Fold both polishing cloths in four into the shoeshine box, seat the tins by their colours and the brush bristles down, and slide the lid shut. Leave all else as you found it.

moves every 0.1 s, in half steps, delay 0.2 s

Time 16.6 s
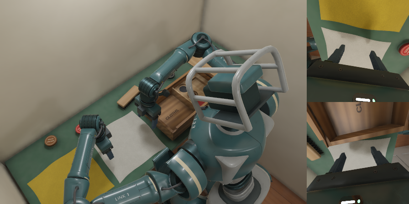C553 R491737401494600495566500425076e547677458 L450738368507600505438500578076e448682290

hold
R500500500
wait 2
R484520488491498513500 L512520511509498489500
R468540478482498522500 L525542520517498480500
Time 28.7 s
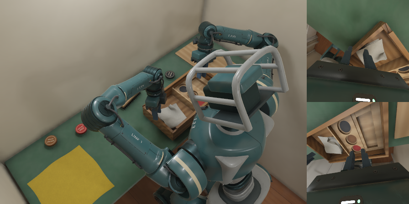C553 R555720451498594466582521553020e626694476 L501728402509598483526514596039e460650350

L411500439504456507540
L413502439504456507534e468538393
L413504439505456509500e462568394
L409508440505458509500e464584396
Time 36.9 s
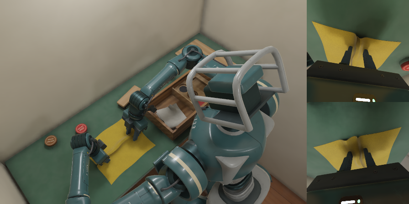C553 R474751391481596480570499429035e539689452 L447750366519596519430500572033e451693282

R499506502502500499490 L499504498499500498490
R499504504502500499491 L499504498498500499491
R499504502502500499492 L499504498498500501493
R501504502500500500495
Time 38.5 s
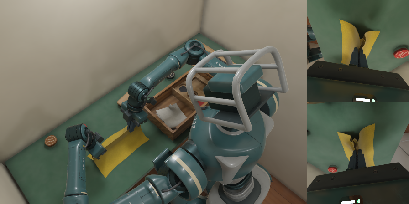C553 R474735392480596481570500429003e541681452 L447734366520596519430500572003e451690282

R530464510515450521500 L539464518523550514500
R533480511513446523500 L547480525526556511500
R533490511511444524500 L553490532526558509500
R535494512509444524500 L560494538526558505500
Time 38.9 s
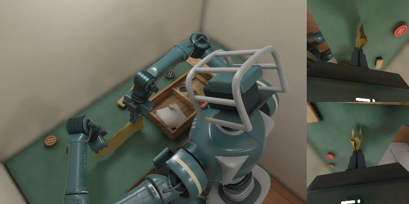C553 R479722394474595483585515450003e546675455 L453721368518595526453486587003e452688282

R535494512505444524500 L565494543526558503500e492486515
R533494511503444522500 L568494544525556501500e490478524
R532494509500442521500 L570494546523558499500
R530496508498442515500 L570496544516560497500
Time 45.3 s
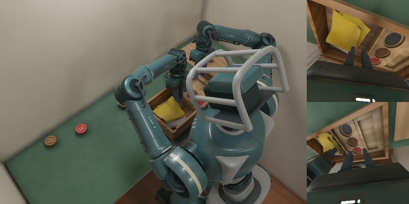C553 R552720455498595469582520554035e624694477 L527730428510596475566512575020e480663384

R419524570523498499500e422492513 L454434464514432519500
R422542567523498499500 L451444461513434517540
R431562563523498499500 L442456453513436515500e488444405
R441574553521498500500 L433468445514442511500e480456398
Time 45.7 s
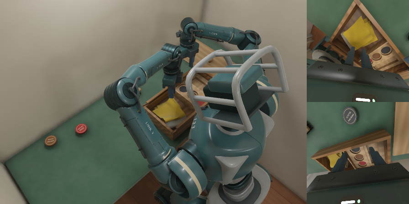C553 R535724468500598483581510557071e608693480 L518715421506599488524510597020e476647367

R447576547519498501500 L433482445512450507500e478470406
R458568540517498501500 L447496455510462505500
R473546527513498500500 L470500476506478505500
R487522512 L489500491501492502500
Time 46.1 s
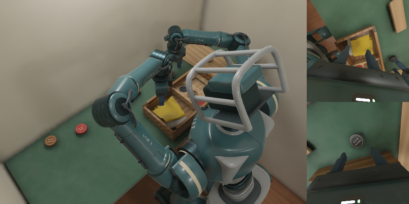C553 R523739479501600496581502559072e597696481 L505709410501600499484501599053e473637347

hold
hold
hold
hold
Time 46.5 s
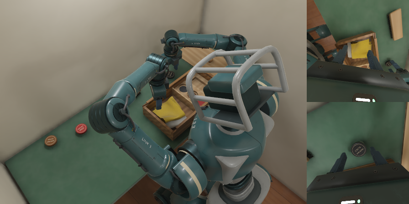C553 R521743481501600500580500560072e594698481 L503709407500600500477500597060e472636341

hold
R500504500500500500494
R500508500
R500512500
R502512499
R502512501
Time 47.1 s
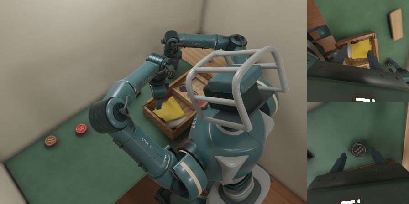C553 R521744481500600500580500560072e594698481 L503709407500600500477500597060e472636342

R502512501
R502512499
R502512499
R502512499
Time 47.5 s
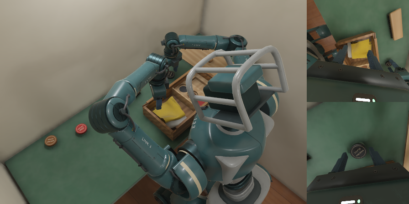C553 R521746481500600500580500560066e595699481 L503709408500600500477500597060e472636342

R501510502
R501510502
hold
hold
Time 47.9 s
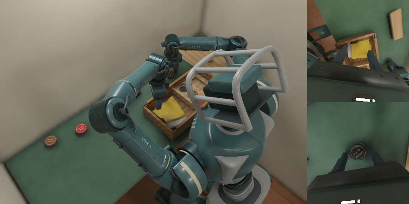C553 R521749481500600500580500560066e595701481 L503709408500600500477500597060e472636342

hold
R500500500500500500460
R500500500500500500460
R500500500500500500460
R500500500500500500460
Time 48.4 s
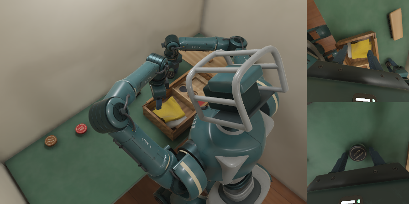C553 R522750481500600500580500560065e595701481 L503709407500600500477500597060e472636342

R500500500500500500490
R500500500500500500490
R500500500500500500490
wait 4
R503470495
R507438488
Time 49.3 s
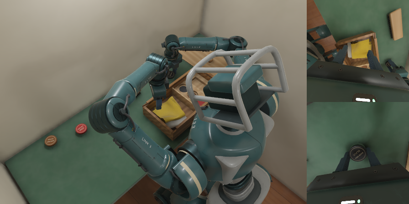C553 R522750481500600500580500560050e595701481 L503709407500600500477500597060e472636342

R509410483
R511404482
R513398479e503444497
R515406473500500500500e508428493
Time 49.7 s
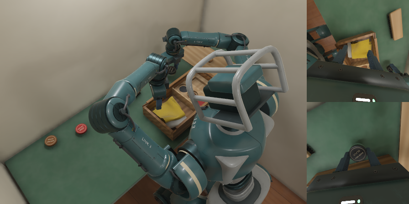C553 R523736479500600500580500560050e596697481 L503709407500600500477500597060e472636342

R527432450e520436492
R543464427e534464494
R549488414
R551504412
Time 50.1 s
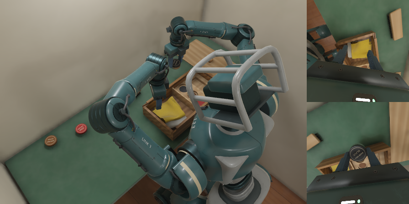C553 R527719471500600501580500560050e598684480 L503709407500600500477500597060e472636342

R539536430498500499500
R525568453
R512586478
R504580493
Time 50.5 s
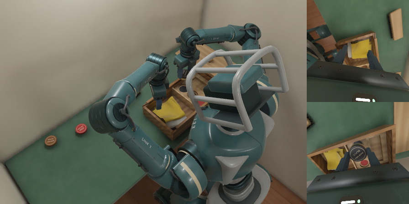C553 R537722455500600501580500560050e604683480 L503709407500600500477500597060e472636342

R500552500
R500524500e502504499
hold
hold
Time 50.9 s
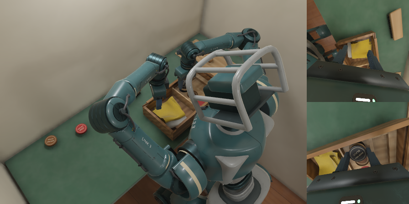C553 R538736453500600500580500560050e606690480 L503709408500600500477500597060e472636342

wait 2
R500500500
R498504501
R495508504
R495510504
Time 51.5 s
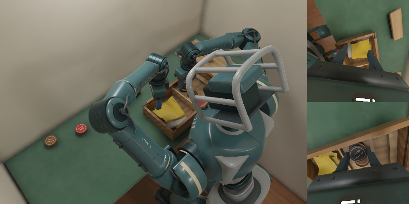C553 R538737453500600500580500560050e606690480 L503709407500600500477500597060e472636342

R496510501
R500512500
R500512500
R500512500
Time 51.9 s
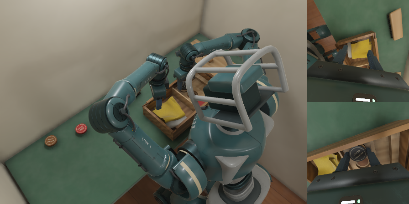C553 R537739454500600500580500560050e606691480 L503709407500600500477500597060e472636342

R500512500
R500512500
R500508500
R500500500
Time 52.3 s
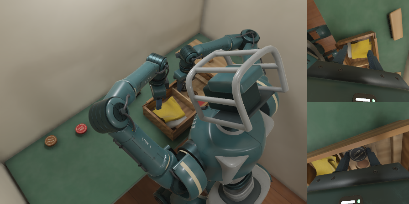C553 R537741454500600500580500560050e606692481 L503709407500600500477500597060e472636342

hold
hold
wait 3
R500500500500500500511
hold
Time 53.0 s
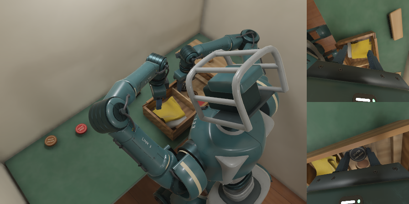C553 R537741454500600500580500560050e606692481 L503709407500600500477500597060e472636342

hold
hold
R502482499 L484500496500500500512
R502448499500502500500 L455500490500502500500
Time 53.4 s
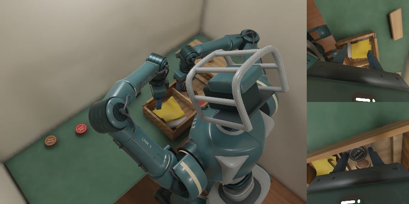C553 R537741454500600500580500560061e606692481 L503709408500600500477500597060e472636342

R499416504 L424500483500510500500
R499398511500504500500 L400500480500520500500e453530456
R502404533 L389500479500524500500e452534452
R503426566500504500500 L389500477498524501500e455538455
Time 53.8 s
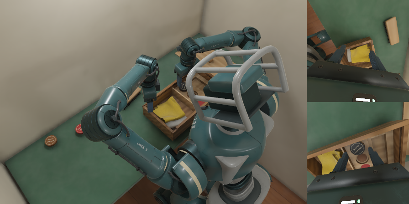C553 R537729454500600500581500559061e606688480 L492709405500600501482499598072e467639337

R504456595 L387500478498524501500e461540460
R504480611500502500500 L387500480498526501500e466538462
R506496615500502500500 L387500478498526501500e471536467
R506502617500504500500 L389500477499524502500e475534472
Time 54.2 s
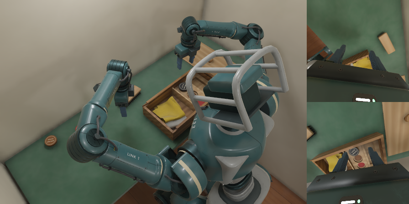C553 R538715470500600500582500557061e607683479 L468709400501600500501500600072e457647327

R505502613502504499500 L387500478501524502500e479532477
R503502599 L387502480500524500500e481528485
R503502572 L387508478498524501500e483528493
R501502537 L389518479499526502500e483530499
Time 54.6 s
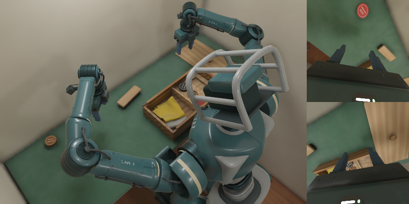C553 R539715493500600499584501555061e608684479 L444709395500600501518499598072e452654321

L396532479501524502500e478542503
L401548482500522500500e475550506
L407564482500520500500
L414572484501518502500
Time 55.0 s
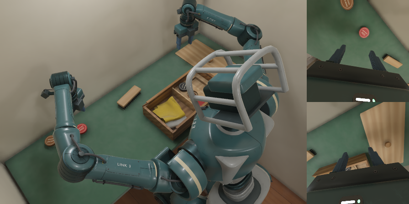C553 R539715500500600499583501555061e606684480 L421714390500600500535499594072e448662320

L416576486501518502500
L417578487499518502500e483552526
L421574488501518502500e484554530
L425570487500518500500
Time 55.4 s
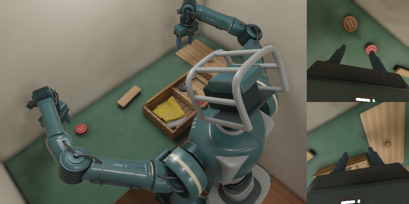C553 R539715500500600500583500555061e606684480 L402730386501600500548500588072e443672323

L443552490501514502500
L470528499
L490508503501502502500
hold
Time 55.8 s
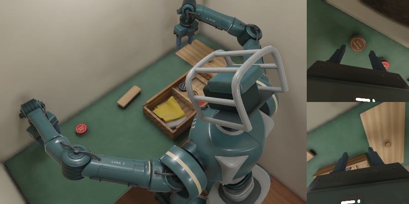C553 R539715500500600500583500555061e606684480 L388743383500600500557500582072e440682330

hold
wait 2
L498502501
L497506503
L495510506
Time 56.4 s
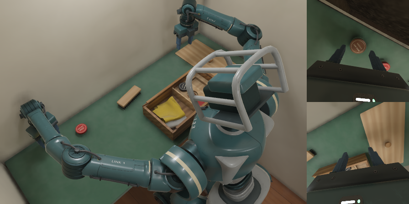C553 R539715500500600500583500555061e606684480 L388743384500600500557500582072e440683331

L495510504500500500494
L495510504
L496510501
L498512501
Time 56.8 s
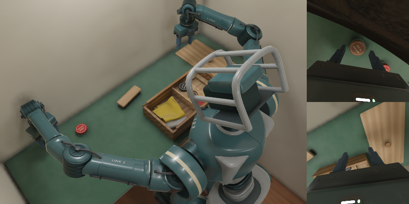C553 R539715500500600500583500555061e606684480 L387745384500600500557500582066e440684332

L500512500
L500512500
L500510500
L500508500
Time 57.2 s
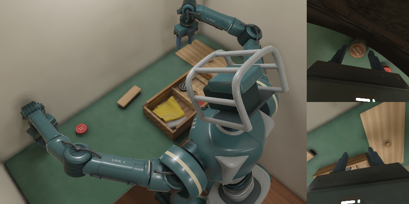C553 R539715500500600500583500555061e606684480 L386747385500600500557500582066e440685333

hold
hold
L500500500500500500460
L500500500500500500460
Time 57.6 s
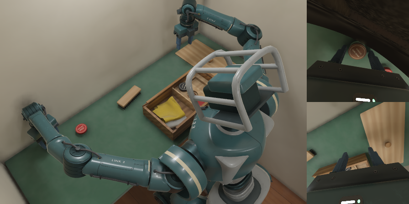C553 R539715500500600500583500555061e606684480 L386749385500600500557500582066e440686333

L500500500500500500460
L500500500500500500460
L500500500500500500490
L500500500500500500490
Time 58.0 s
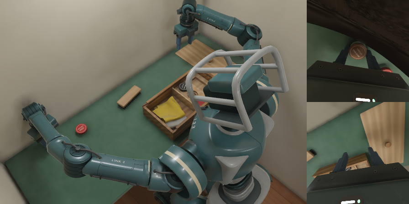C553 R539715500500600500583500555061e606684480 L386749385500600500557500582051e440686333

L500500500500500500490
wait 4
L528480508
L556460519500502500500
L576444525
L584442529
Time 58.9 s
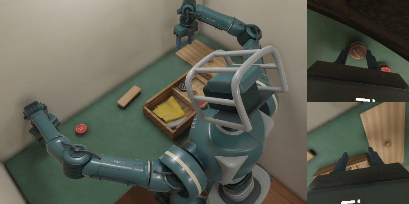C553 R539715500500600500583500555061e606684480 L390746386500600500557500582050e440685332

L586440530
L589438532499502498500e512460490
L591444533e512460498
L596454534501502498500e511466503
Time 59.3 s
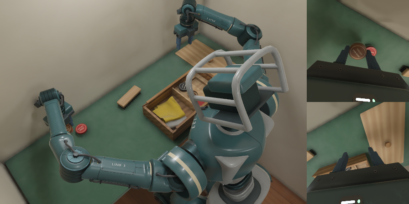C553 R539715500500600500583500555061e606684480 L408734392499600500558501581050e441677326

L598466535502502499500
L603476536500502500500
L603488536500502500500
L605496537499502498500
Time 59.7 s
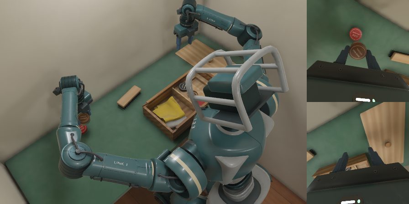C553 R539715500500600500584500555061e606684480 L428725400499600500559500580050e444670326

L607498537e513478536
L607500537500502500500e517474541
L605500537502504499500e518476545
L603500538e519482551
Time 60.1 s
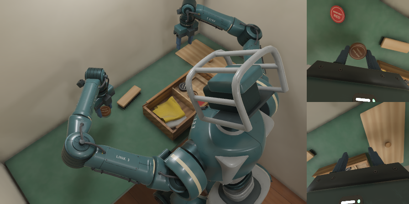C553 R539715500500600500583500555061e606684480 L450724407500600500560501580050e446666332

L603498536e525482555
L605500535500502500500e530480558
L607498537e534480563
L605498537501502498500e538482564
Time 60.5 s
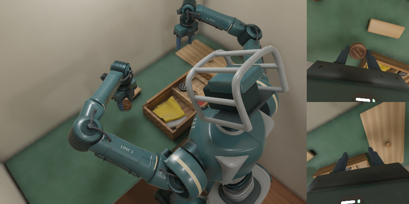C553 R539715500500600500584500555061e606684480 L472724415500600500562500579050e450661342

L605500537501502498500e542484565
L605500537e549486567
L605500537500502500500e554490567
L603500536500504500500e559492564
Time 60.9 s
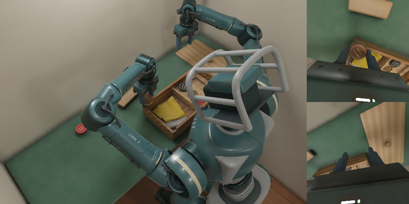C553 R539715500500600500583500555061e606684480 L495724423500600500563500578050e458657356

L603500536e563494563
L607498535502502499500e568496561
L605500535502502499500e572500558
L605502535e577506554
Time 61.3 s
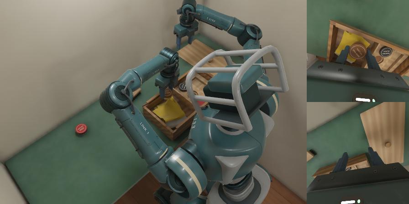C553 R539715500500600500583500555061e606684480 L517724431500600500564501577050e471655371

L605508535499502498500e581512553
L598518533502504499500
L570542525502502499500
L536560514
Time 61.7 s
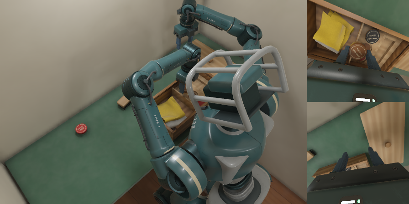C553 R539715500500600500583500555061e606684480 L539725439500600499565500576050e487656383

L512550505
L502524501
L500506500
hold
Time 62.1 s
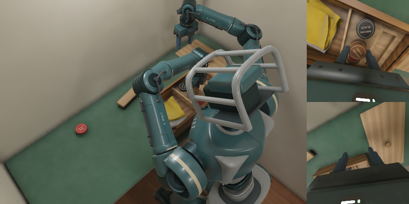C553 R539715500500600500583500555061e606684480 L546734442500600500565500576050e495661390

hold
L498502501
L499506504
L498510507
L499510504
